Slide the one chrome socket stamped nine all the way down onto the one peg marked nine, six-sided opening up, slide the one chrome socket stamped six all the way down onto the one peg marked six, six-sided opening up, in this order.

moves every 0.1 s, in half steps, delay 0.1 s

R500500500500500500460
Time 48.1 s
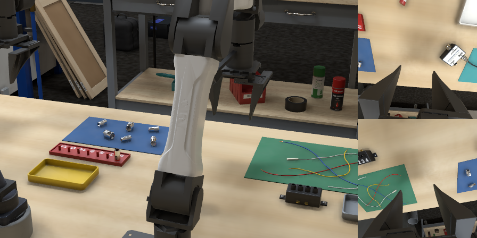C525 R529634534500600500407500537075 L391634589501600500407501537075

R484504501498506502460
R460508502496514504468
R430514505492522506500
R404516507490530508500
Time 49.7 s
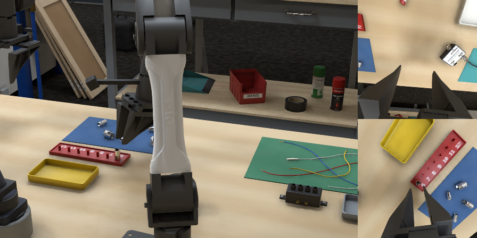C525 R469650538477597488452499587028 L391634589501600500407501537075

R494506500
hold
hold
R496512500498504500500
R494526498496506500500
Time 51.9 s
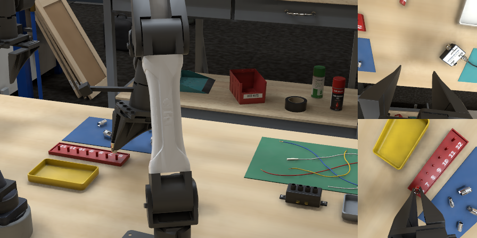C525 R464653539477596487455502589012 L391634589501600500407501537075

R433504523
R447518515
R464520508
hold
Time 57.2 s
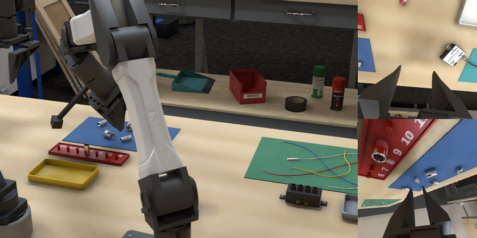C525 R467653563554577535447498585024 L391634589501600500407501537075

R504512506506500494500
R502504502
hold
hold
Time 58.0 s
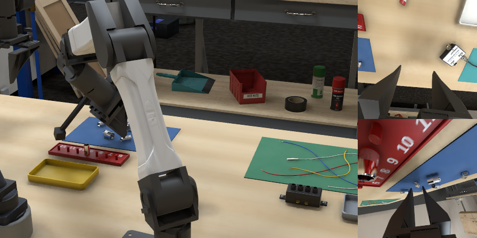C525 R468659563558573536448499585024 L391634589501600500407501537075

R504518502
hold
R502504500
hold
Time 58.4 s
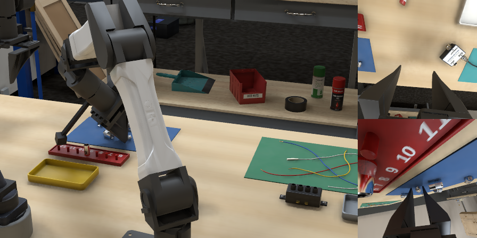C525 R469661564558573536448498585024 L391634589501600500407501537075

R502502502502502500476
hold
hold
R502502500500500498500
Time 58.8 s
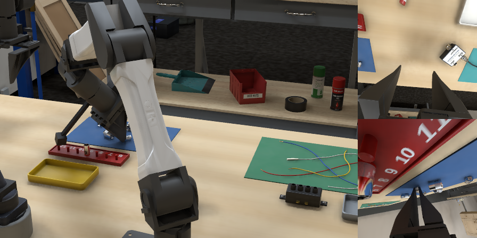C525 R469661564558573536448498586008 L391634589501600500407501537075

R502498500500500500500
R502480496498504508500
R500460490495506518500
R499454484491510528500
R497460478490512537500
R497470474490514541500
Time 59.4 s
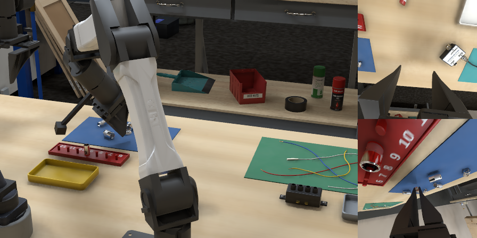C525 R469655561549581531453495588008 L391634589501600500407501537075

R497474474490514541500
R497480474488514541500
R497484474488512543500
R497486474488514543500
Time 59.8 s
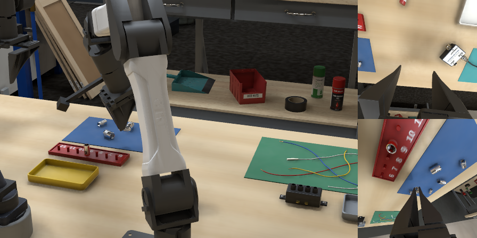C525 R468651557528594521462490592008 L391634589501600500407501537075

R497486474488514543500
R497488476490514541500
R497490476490514541500
R497492478490514541500
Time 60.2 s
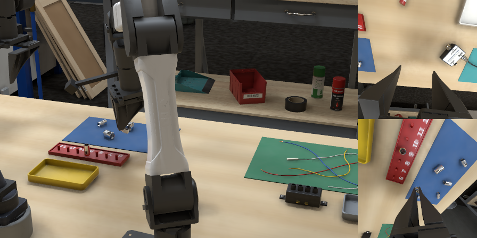C525 R468649552506599513472489595008 L391634589501600500407501537075

R495492478490514541500
R495494478490514543500
R497494478490514543500
R497494480490514541500
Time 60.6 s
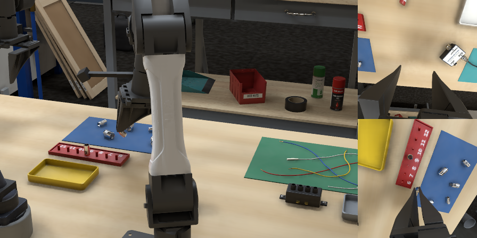C525 R467648547477597506485491598008 L391634589501600500407501537075

R497496480490514541500
R495498478490514543500
R495500478490512543500
R495502478490512543500
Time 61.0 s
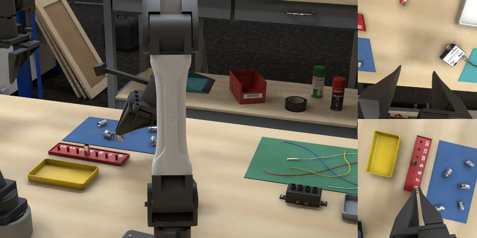C525 R467648544456590502494494600008 L391634589501600500407501537075

R495506480490512541500
R497518480490512537500
R497524484493510528500
R498518490497506518500
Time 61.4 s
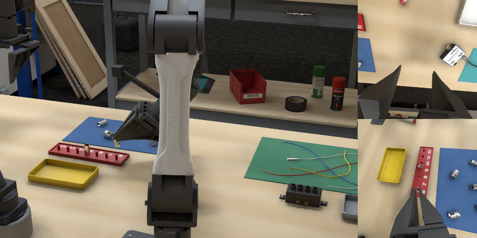C525 R466649540435576501503501600008 L391634589501600500407501537075

R498508496
hold
hold
R500506502
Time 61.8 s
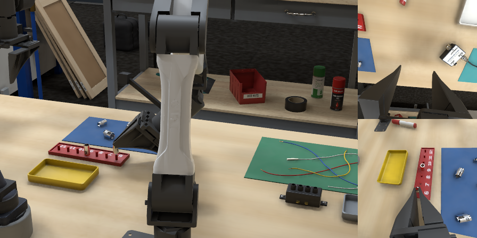C525 R466652538430571502506503600008 L391634589501600500407501537075

R500512502500498502500
R498516502
R498516502500498502500
R500518502500498502500
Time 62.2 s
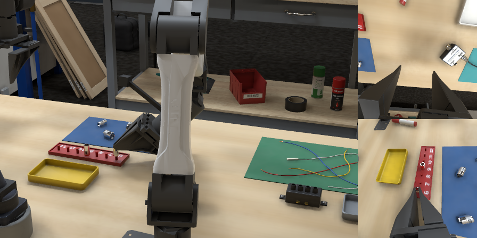C525 R466654538430571501505504600008 L391634589501600500407501537075

R500516500
R500510500
hold
R500504500
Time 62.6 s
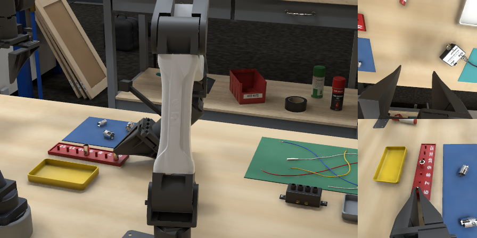C525 R466656539429570500504504600008 L391634589501600500407501537075

hold
R502504500500500500520
hold
R500504500
hold
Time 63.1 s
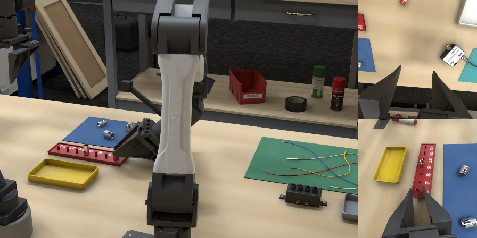C525 R466656538429570500504504600028 L391634589501600500407501537075

R500498500
R502474500
R502446500
R500420502
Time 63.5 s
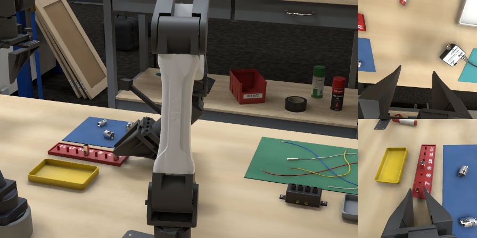C525 R466654538429570500504504600028 L391634589501600500407501537075

R502414502
R502426500
R500446498
R500468498
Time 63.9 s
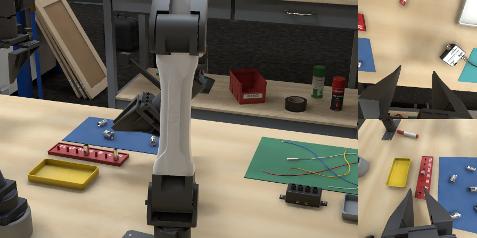C525 R466639539429570500504504600028 L391634589501600500407501537075

hold
hold
hold
hold
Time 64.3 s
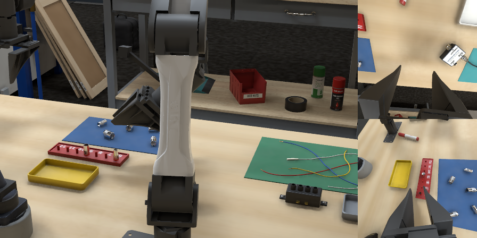C525 R466637538429570500504504600028 L391634589501600500407501537075

hold
hold
hold
hold
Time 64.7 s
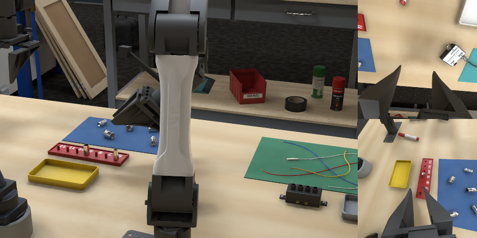C525 R466637538429570500504504600028 L391634589501600500407501537075

hold
hold
hold
hold
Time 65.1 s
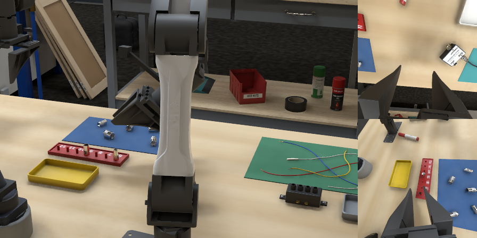C525 R466637538429570500504504600028 L391634589501600500407501537075

done
